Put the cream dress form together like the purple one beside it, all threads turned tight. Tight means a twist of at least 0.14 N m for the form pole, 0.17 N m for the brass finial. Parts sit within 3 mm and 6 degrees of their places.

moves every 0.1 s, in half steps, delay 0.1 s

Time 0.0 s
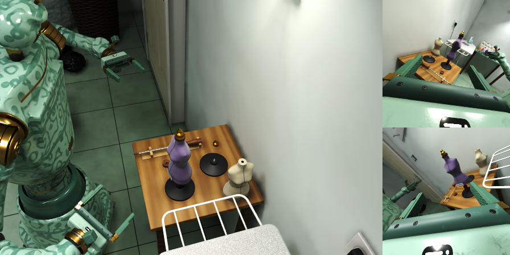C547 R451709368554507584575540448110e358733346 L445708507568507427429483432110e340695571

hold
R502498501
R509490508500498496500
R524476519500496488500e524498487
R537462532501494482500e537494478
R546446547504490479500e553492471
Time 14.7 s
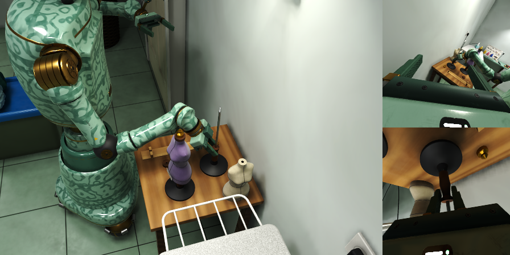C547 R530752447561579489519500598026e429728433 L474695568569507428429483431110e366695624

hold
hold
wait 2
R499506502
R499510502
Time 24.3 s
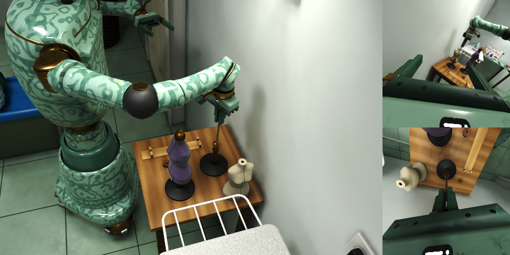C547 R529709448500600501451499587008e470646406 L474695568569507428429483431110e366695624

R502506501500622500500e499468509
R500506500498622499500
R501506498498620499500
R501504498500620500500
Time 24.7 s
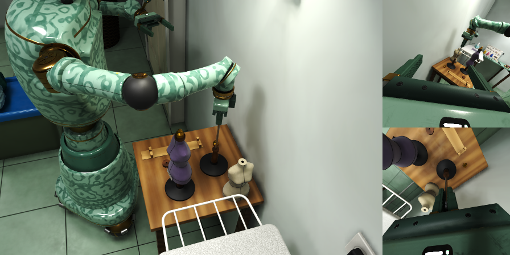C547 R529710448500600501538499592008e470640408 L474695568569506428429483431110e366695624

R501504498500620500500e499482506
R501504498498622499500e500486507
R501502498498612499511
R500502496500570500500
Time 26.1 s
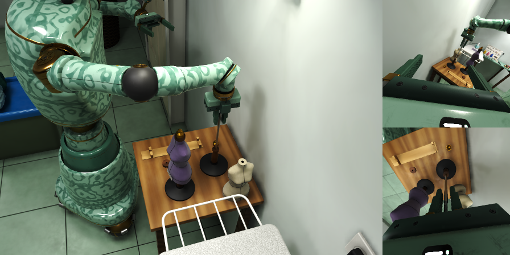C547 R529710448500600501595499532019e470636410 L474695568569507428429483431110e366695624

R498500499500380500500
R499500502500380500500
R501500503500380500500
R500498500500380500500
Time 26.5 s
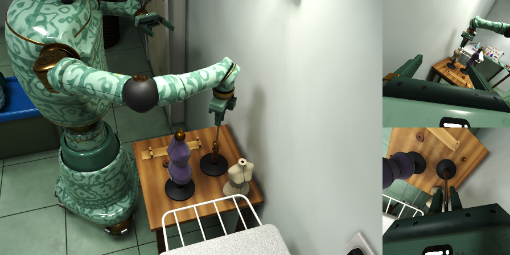C547 R529710448500600501523499597019e470645407 L474695568569507428429483431110e366695624

R500498500500380500500e500520496
R499500502500380500500
R499500502500380500500
R499500502500380500500
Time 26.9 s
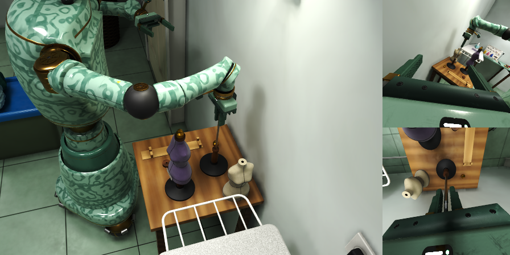C547 R529710448500600501448499585019e470648406 L474695568569507428429483431110e366695624

R499500502500378500500
R500500500500380500500
R500500500500380500500
R498500499500380500500e500518500
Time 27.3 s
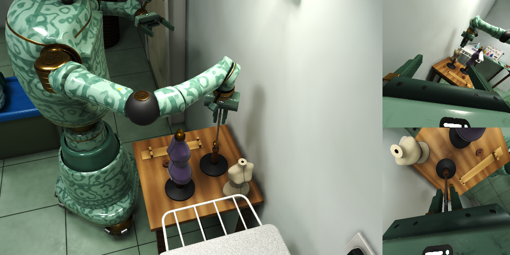C547 R529710449500600501400500501019e471656406 L474695568569507428429483431110e366695624

R500498500500380500500
R500498500500380500500
R499500502501380498500
R499500502501380498500
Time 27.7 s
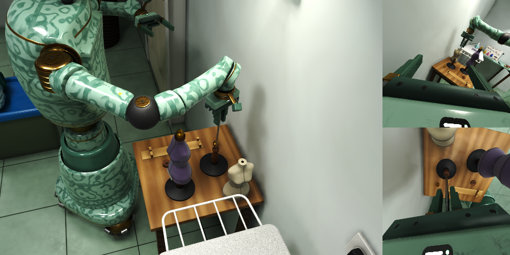C547 R529710449500600501429500430019e471659406 L474695568569507428429483431110e366695624

R498500499500378500500
R500500500500378500500
R500500500500388500481
R500498500498430499500
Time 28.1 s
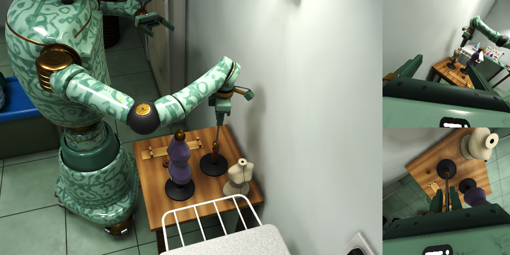C547 R529710449500600501521501402019e471665407 L474695568569507428429483431110e366695624

hold
R499498502
R499498502500508500500
R499500502500550500500
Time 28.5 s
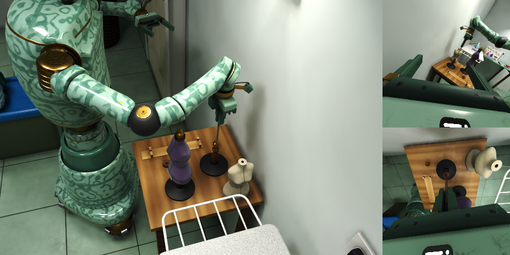C547 R529710448500600500541500409007e471666407 L474695567569507428429483431110e366695624

R497500501501596498500
R497502501501618498500
R499502502500620500500
R499502502500620500500
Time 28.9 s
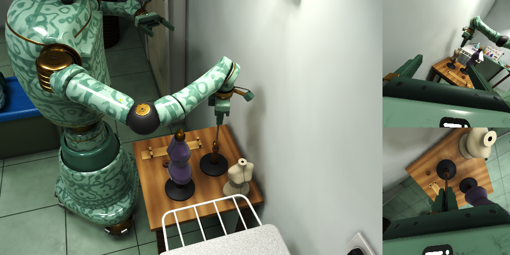C547 R529710448500600501473501404007e470662406 L474695567569507428429483431110e366695624

R499502502500622500500
R499504502500620500500e499472497
R499504502500620500500
R499504502500620500500
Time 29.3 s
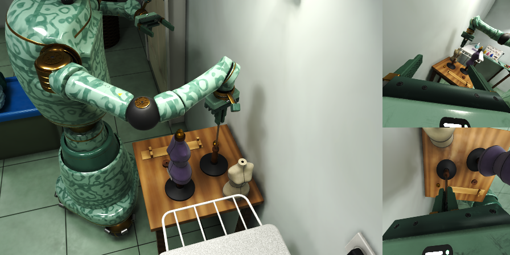C547 R529710448500600500408500461007e471656406 L474695567569507428429483431110e366695624

R499504502500620500500
R499504502501620498500
R499504502501622498500
R499504502502620501500
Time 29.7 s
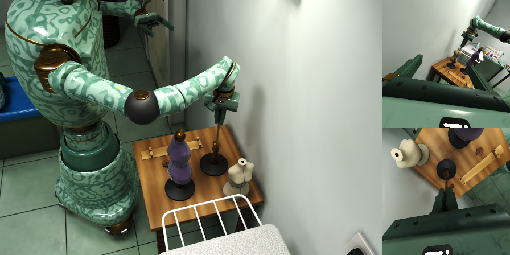C547 R529710448500600500412500548007e470651406 L474695567569507428429483431110e366695624

R501504503500620500500
R501504503500622500500e502472508
R500504500500620500500
R500504500500622500500
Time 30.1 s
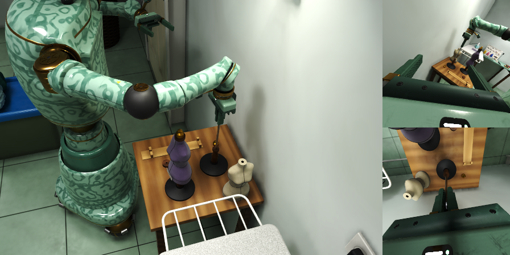C547 R529710449500600501483499599007e470645407 L474695568569507428429483431110e366695624

R500504500500620500500
R500504500500620500500
R500502500500622500500
R501502498500620500500e502468515
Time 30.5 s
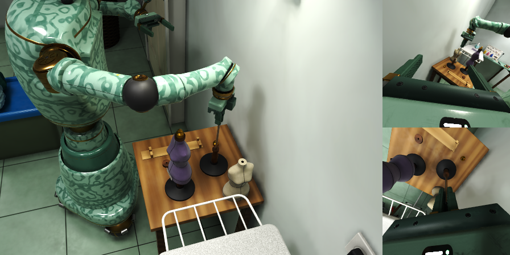C547 R529710449501600501566499575007e470640408 L474695568569506428429483431110e366695624

R501500498500612500511
R501500498500570500500
R501498498500526500500
hold
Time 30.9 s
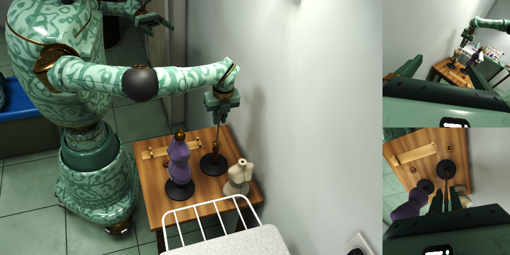C547 R529710449500600501598499521018e470636410 L474695568569507428429483431110e366695624

hold
hold
hold
R499500502500450500500
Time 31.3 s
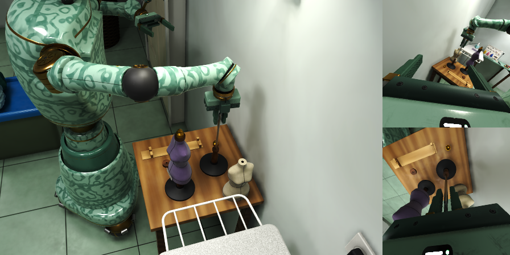C547 R529710449500600501598500519018e470636410 L474695568569507428429483431110e366695624

R499500502500400500500
R498500499500382500500
R498500499500380500500
R500500500500378500500
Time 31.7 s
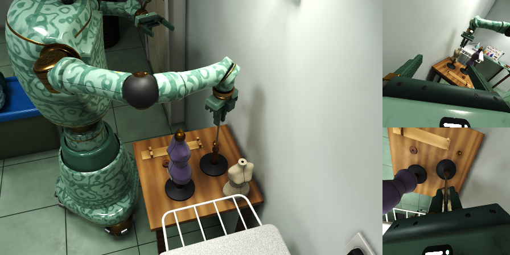C547 R529710449500600501555499584018e470642407 L474695568569507428429483431110e366695624

R500500500500378500500e502520497
R499498502500380500500
R499498502500380500500
R497500501500378500500
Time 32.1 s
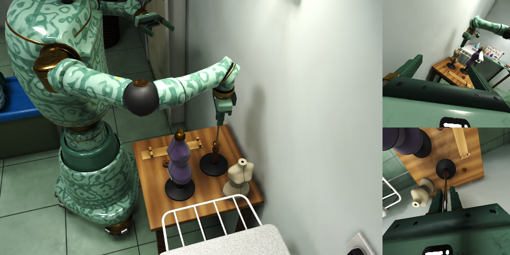C547 R529710449500600501468499595018e470647406 L474695568569507428429483431110e366695624

R500500500500380500500
R500500500500380500500
R500500500500380500500
R500500500500380500500
